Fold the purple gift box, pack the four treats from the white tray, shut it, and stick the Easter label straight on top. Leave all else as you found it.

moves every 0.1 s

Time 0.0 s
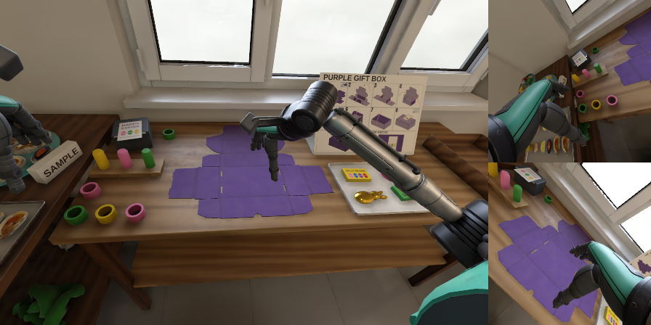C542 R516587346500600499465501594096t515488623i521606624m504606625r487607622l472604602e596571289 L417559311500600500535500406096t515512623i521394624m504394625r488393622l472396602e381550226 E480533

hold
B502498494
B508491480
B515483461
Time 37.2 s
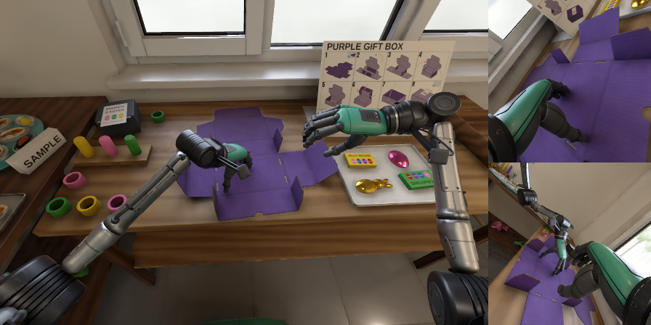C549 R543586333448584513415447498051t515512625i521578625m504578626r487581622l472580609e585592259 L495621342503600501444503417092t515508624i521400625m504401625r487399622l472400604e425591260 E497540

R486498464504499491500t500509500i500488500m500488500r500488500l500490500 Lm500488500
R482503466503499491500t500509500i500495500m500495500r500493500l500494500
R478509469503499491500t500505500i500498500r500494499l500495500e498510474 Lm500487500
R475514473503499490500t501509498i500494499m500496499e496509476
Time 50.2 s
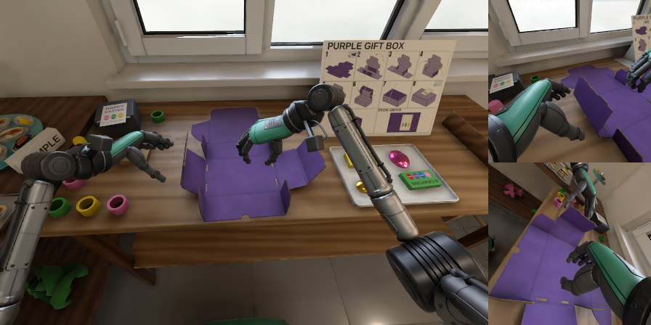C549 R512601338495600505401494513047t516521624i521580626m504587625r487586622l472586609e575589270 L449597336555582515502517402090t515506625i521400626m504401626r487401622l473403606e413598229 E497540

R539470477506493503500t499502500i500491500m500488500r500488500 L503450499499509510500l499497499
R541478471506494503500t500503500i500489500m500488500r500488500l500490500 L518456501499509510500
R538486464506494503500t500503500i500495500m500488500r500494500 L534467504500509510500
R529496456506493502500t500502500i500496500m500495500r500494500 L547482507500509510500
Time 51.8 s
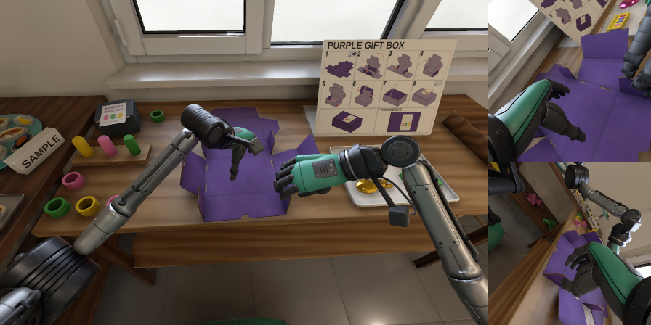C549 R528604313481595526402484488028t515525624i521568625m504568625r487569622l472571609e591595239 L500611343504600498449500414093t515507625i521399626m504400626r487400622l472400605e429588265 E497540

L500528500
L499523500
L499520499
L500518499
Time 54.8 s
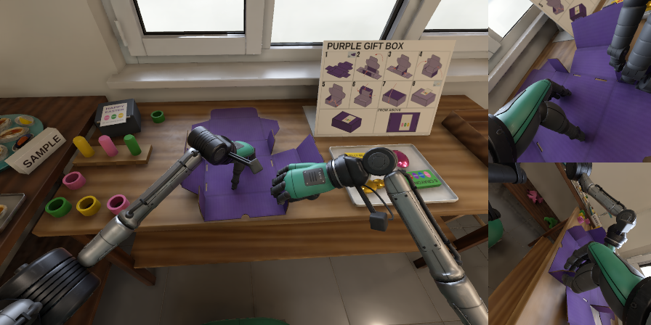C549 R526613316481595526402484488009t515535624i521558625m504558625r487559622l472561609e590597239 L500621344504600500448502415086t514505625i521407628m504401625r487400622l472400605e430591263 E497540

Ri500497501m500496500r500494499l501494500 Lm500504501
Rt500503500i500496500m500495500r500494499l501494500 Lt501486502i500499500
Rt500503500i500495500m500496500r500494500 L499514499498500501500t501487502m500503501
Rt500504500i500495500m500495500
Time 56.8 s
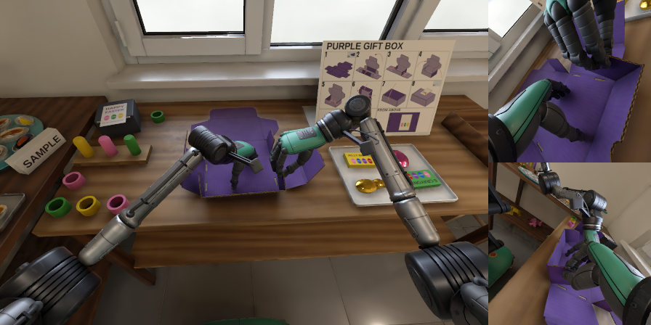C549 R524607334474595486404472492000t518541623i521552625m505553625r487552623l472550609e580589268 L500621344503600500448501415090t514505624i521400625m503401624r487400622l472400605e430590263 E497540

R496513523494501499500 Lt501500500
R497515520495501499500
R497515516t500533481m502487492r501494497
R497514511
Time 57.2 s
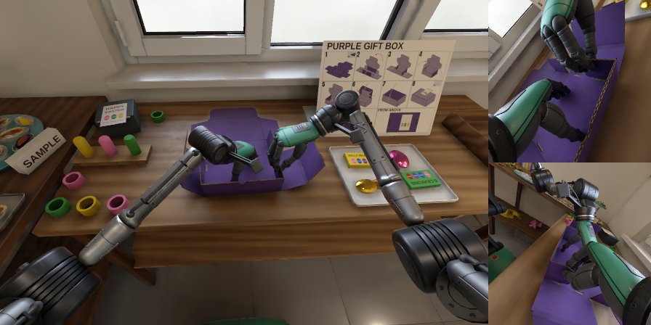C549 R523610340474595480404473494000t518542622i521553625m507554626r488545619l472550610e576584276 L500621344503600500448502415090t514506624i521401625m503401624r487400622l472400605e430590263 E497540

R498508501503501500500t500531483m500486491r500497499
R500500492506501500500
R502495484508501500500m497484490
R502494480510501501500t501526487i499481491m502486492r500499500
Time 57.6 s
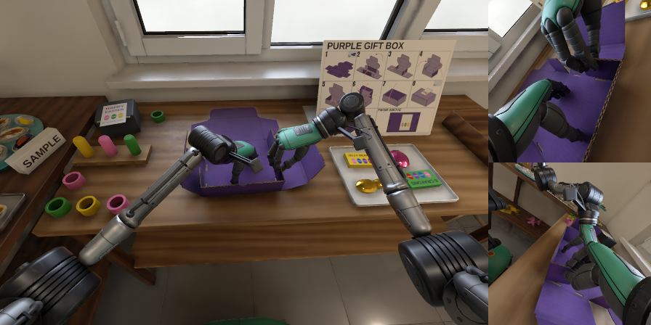C549 R524608336474596488404473492000t515542622i520553625m502554626r488543619l472550610e578587272 L500621344503600500448502415090t515506624i521401625m503401624r487400622l472400605e430590263 E497540

R502496478511500500500t501512495i500492497m502494497
R502498478511500498500t501500500i500501500m501501501r500502501e511513471
R501500485508500497500t501499500i500501500m499502501r500503501l500501500
Rt501499499i500502499m500502500r499504501l500503500
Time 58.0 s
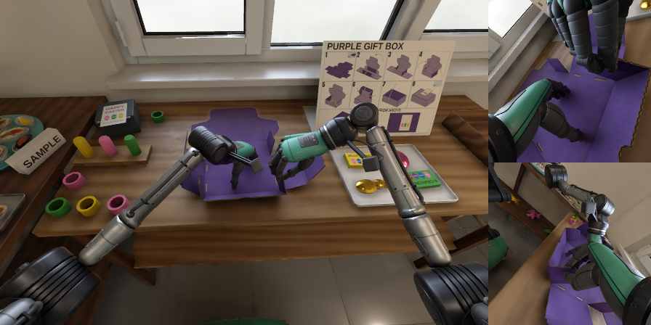C549 R525607330476597501404476489001t516540623i520555626m504557627r489543619l472550610e583592261 L500621344503600500448502415090t515506624i521401625m503401624r487400622l472400605e430590263 E497540

R500502500t500498499i500501499m501502499r499505501l500504500
R500501502t500496500i500504499m500504499r499508502l500505500
R502490508501499500500t499489502i500511500m500511499r499518502l500516500
R504478516503498500500t499488502i500514499m500512498r500526502l500515500
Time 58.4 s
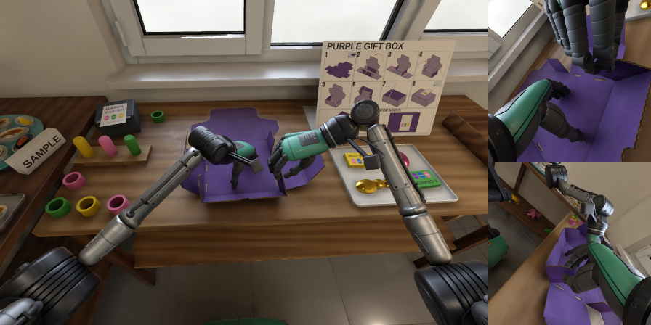C549 R525605331476597502404476488015t515534623i521563625m504565626r487555620l472561610e583592262 L500621344503600500448502415090t515506624i521401625m503401624r487400622l472400605e430590263 E497540

R504475531505497499500t500490502i500511500r501519501l500511500
R502482544505497499500t500494501i500504500m500502500r500510501l500507499
R500494553505498499500i500499501r500501500
R498505556505498499500m500498501
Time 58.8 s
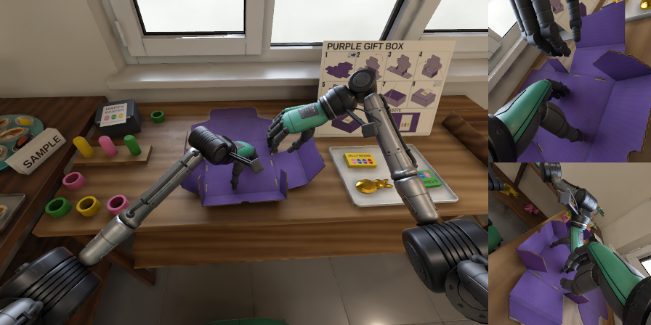C549 R526599349477597508404479483029t515526624i521570625m504570625r488569621l472571609e579583275 L500621344503600500448502415090t515506624i521401625m503401624r487400622l472400605e430590263 E497540

R496512556505498498500r500499500
R494513556506497499500m500499500
R494513547506497499500
R495511536506498498500
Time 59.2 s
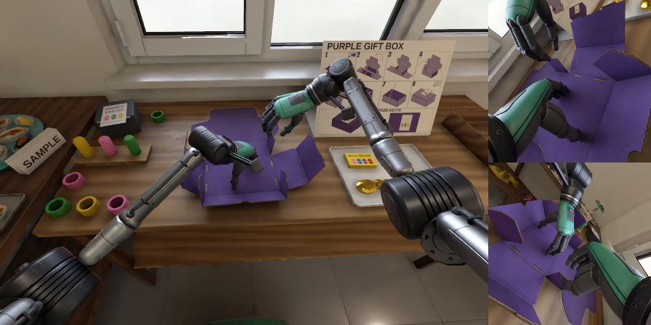C549 R523604368478597513405481477028t515525625i521569626m504569625r488569621l472571609e569569289 L500621344503600500448502415090t515506624i521401625m503401624r487400622l472400605e430590263 E497540

R497508521505499498500
hold
hold
hold
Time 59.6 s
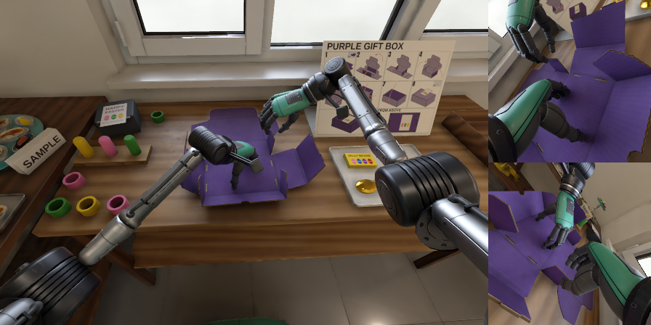C549 R523605372479596517404483476028t515525625i521569626m504569625r488569621l472571609e566565293 L500621344503600500448502415090t515506624i521401625m503401624r487400622l472400605e430590263 E497540

hold
hold
R500502501
hold
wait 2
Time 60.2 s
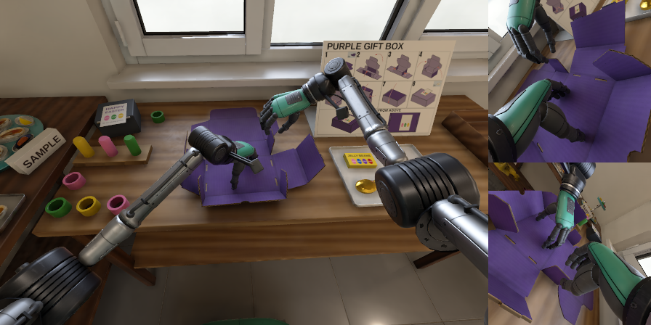C549 R523605372479596517404483476028t515525625i521569626m504569625r488569621l472571609e566565292 L500621344503600500448502415090t515506624i521401625m503401624r487400622l472400605e430590263 E497540

R499507502500498500500t500505500i500495500m500495500r500496500l501495500
R498513504500497500500i500494500r500495500
R496516504499496500500t500505500i500494500m500495500l500495500
R496515505499497500500t500503499i500498499m500499499r500496500l500496500
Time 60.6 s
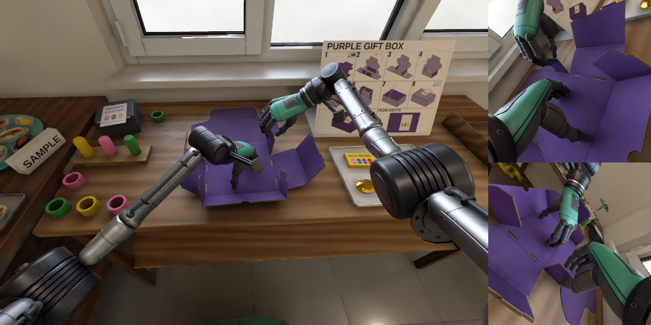C549 R522610373478596515406483472018t515530625i521563626m504564625r488564621l472566609e563562294 L500621344503600500448502415090t515506624i521401625m503401624r487400622l472400605e430590263 E497540

R496516505500497500500t501512497i500494498m500497499
R497515504500497500500t500502500i500498500m500499500
R498510502500497500500t501509498i500494499m500497500e484472509
Rt501515494i500491497m500495498e492485504
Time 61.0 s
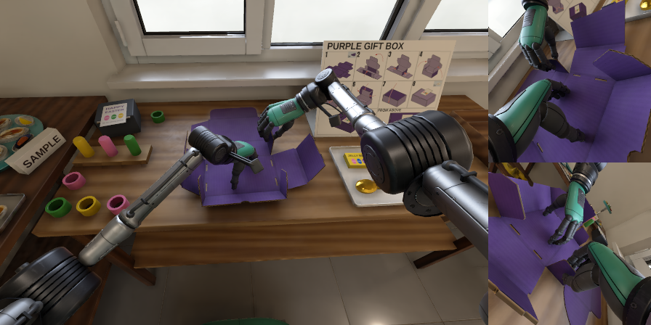C549 R521614373477596515407483468007t516538623i521558624m504561625r488562621l473564609e557552298 L500621344503600500448502415090t515506624i521401625m503401624r487400622l472400605e430590263 E497540

Rt499496501i500502501m500499501
Rt499493502i500504501m500499501r500498500l500498500
Rm500498501r500495500l500496500
Rt500496501m500495500l500496500
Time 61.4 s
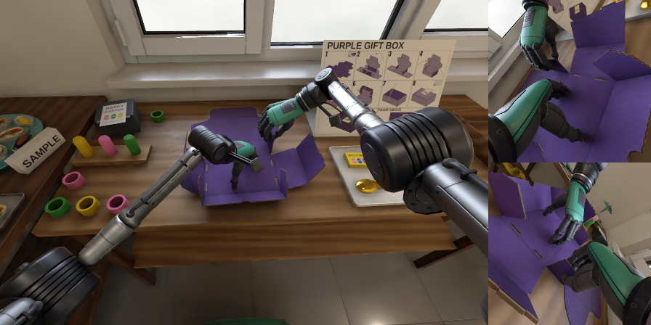C549 R521614373478596515407483468010t515534624i521560625m504558625r488559622l473561609e556551298 L500621344503600500448502415090t515506624i521401625m503401624r487400622l472400605e430590263 E497540

Ri500501500m500495500r500495500l500496500
Rm500495500r500495500l500496500
Rm500495500r500495500l500496500
Rt500506498i500498499m500499499r500498500l500497500
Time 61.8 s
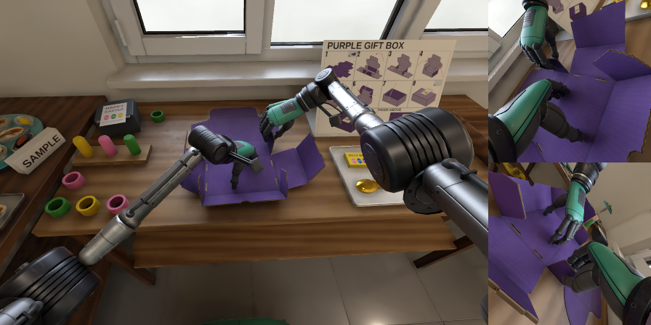C549 R521614373478596515407483468009t515533624i521561625m504552625r488553622l472556609e556551298 L500621344503600500448502415090t515506624i521401625m503401624r487400622l472400605e430590263 E497540

R500501501t502517495i500492498m500497498r500499500l500498500
Rt500504500i500497500m500498500r500498500l500497500
Rt500495502i500499501m500501501
Rt500499501i500502501m500499500r500499500l500499500
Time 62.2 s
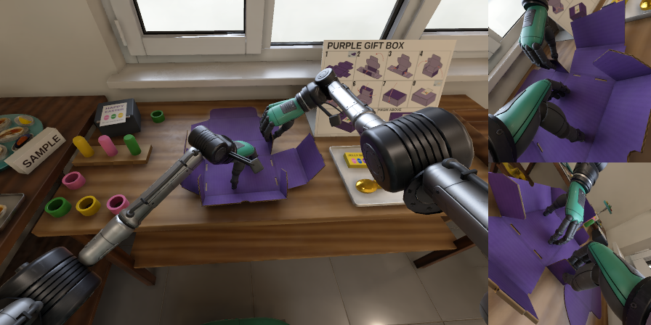C549 R521614373478596515407483468004t515536624i521558625m504552625r488551622l472553609e556551299 L500621344503600500448502415090t515506624i521401625m503401624r487400622l472400605e430590263 E497540

Rt501513495i500496498m500498498
Rt503526489i500488495m501492496r500499500l500499500
Rt503525488i499488495
Rt502522490i499489496m501490496
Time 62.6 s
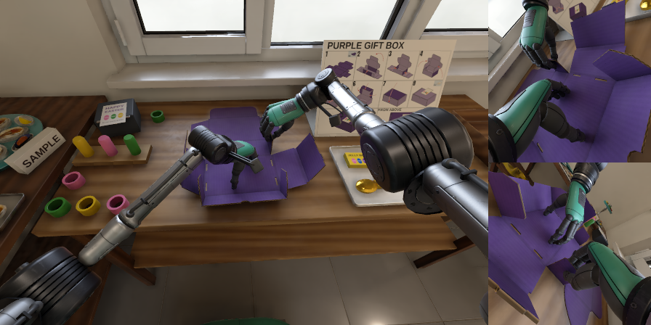C549 R521614373478596515407483468000t516542622i521555624m504552625r488551622l472553609e556551298 L500621344503600500448502415090t515506624i521401625m503401624r487400622l472400605e430590263 E497540

R500499502503500501500r501496498
R501497498505501501500i500489496m500490495r501495498
R501495493508501501500i500488495m501489494l500499500
R500493489509500501500r500497498
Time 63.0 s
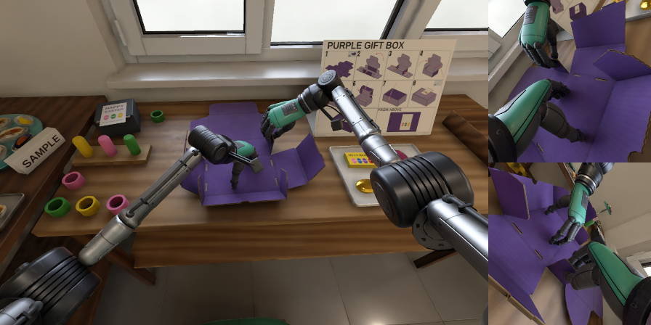C549 R521613372477595523407485468000t516541623i521555624m505551625r488550621l472552609e564565292 L500621344503600500448502415091t515507624i521401625m503402624r487400622l472400605e430590263 E497540

R500493488511500501500e519536474
R500493486512501502500
R500493484513501502500
R500494483514500503500t502524489i499490496m499491495r500499500
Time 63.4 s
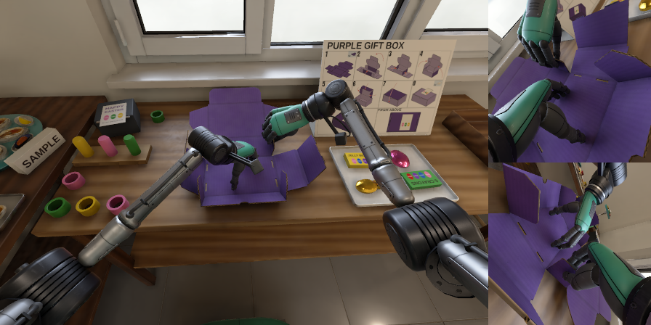C549 R521611366476589539406489466000t516540623i521554624m506551625r488549620l472551609e572579281 L500621344503600500448502415092t514508624i521401625m505403624r487400622l472400605e430590262 E497540

R500495482512500502500
R499496481509501501500
R498497485505501500500
hold
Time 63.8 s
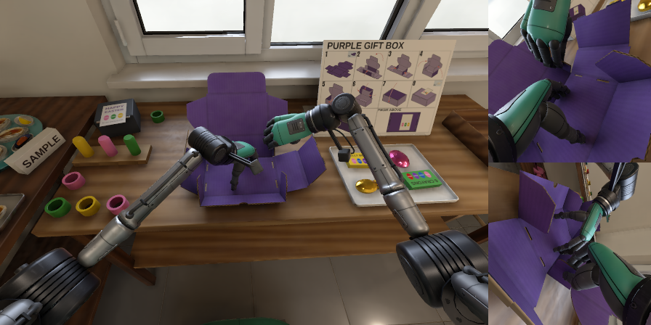C549 R522610361475583550406492467000t516540623i521554624m505551625r488550621l472551609e577587271 L500621344504600501447502415093t514510623i521401625m506403624r487400622l472400605e429591262 E497540

hold
hold
R499499495
R499500489500500499500t502520491i499492496
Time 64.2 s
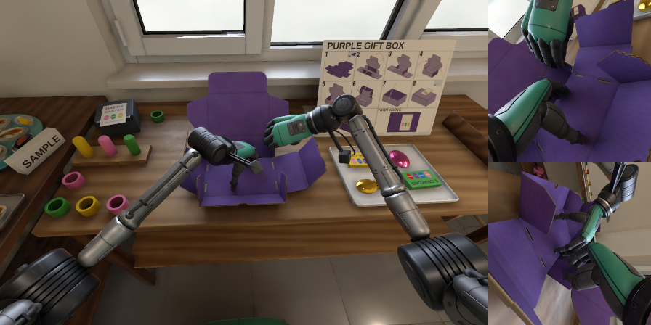C549 R522610359475583550406492467000t516540623i521554624m505551625r488550621l472551609e578588270 L500621344504600501447502415094t514510623i521401625m505402624r487400622l472400605e429591262 E497540

R499502486t501518493i499493497m499493496
R499505485500501499500t501516494i500494498
R499507486500501499500t501515494i500495498m500494497
R500508488t502514495m501495498
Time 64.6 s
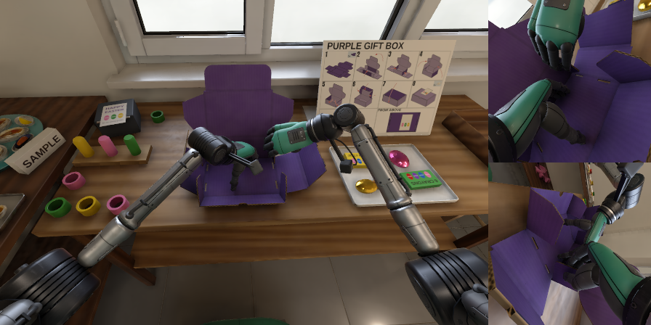C549 R522611354478583551405494468000t514539624i521555625m504551625r488549621l472551609e580590265 L500621344504600501447502415094t514510623i521401625m505401624r487400622l472400605e429591262 E497540

R500510493499500499500
R499511497499501499500t503513495i500495498
R499512499499502499500
R499514500499502499500t504511496
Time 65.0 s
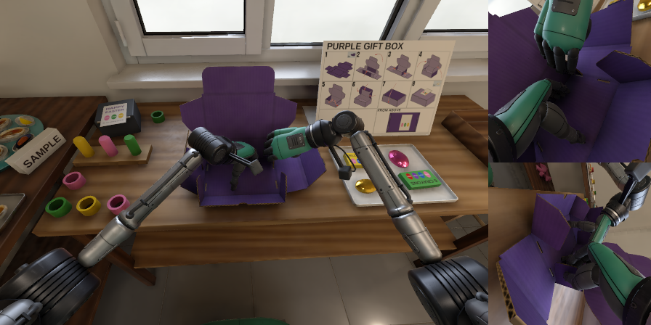C549 R522614353479583552405495470000t514541623i521556625m504551625r488549621l472551609e581592263 L500621344503600501447502415094t514509623i521401625m505401624r487400622l472400605e430591263 E497540

R500515501498502499500
R500516502498502499500
Rt502509497
hold
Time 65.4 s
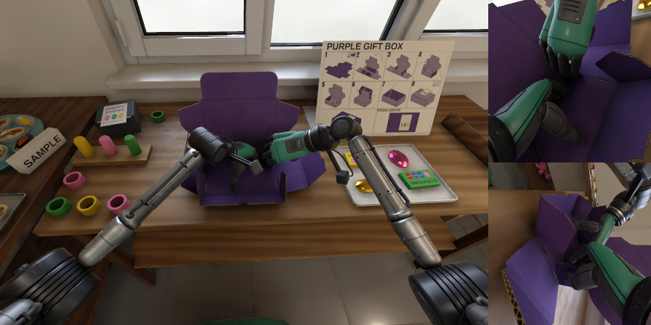C549 R522616352481583552404495472000t516541623i521556625m504551625r488549621l472551609e581593262 L500621344503600500447502415093t514508624i521401625m505400624r487400622l473402605e430591263 E497540

hold
R501509505t502512496i500491497m500493497
R501509505499501499500t503524489i499485494m501490495r500498499 L498513501
R501510502499503498500t505532482i499480490m501487493r501497498 L498508501
R501510499499506498500t505532482i499479490r501496498 L497501500
R502509496499508497500m500485491r501497499 L491488495
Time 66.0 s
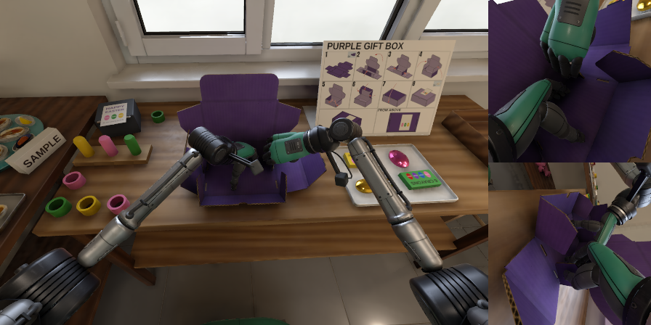C549 R522616351484583553403496476000t516543622i519556624m506552625r488548620l472551609e582593260 L500621343503600500447501415092t514507624i521401625m505398624r487400622l474402605e429591263 E497540

R502508495500508497500r500498499 L486473491499499500500
R502506496500505498500 L487460488503495497500t500501500i500499500
R501506498 L491458487507490495500t500501500
L501465481509487494500m500499500
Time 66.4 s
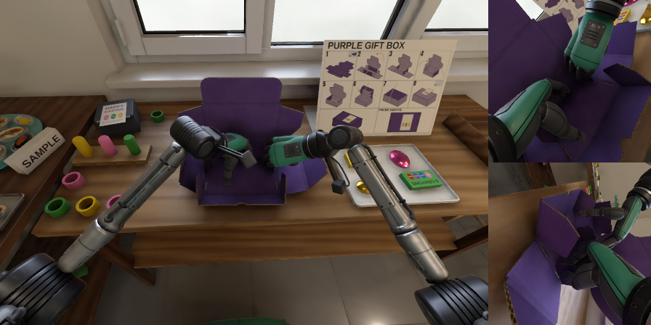C549 R522617349489583555402499483000t516542623i519555624m505551625r488549620l472551609e583594256 L496608338506600504453507412092t515507624i521400625m504400625r487400622l472400605e424591259 E497540

L511473475509486494500
L518484469509486494500
L522492467510486494500
L524501467510486493500
